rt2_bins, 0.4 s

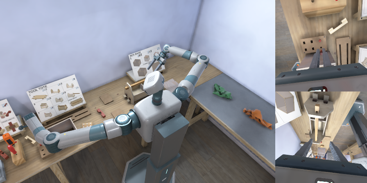R 555 -347 1182, 2 65 -76, -100 3 0, 76. L 526 738 979, 1 0 -100, 100 0 1, 12. Base. Camera -544 575 2342, 57 -40 -71, -55 -83 3

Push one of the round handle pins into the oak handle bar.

0 128 128 128 128 128 128 103 129 118 214 128 128 128 255 128 128 128
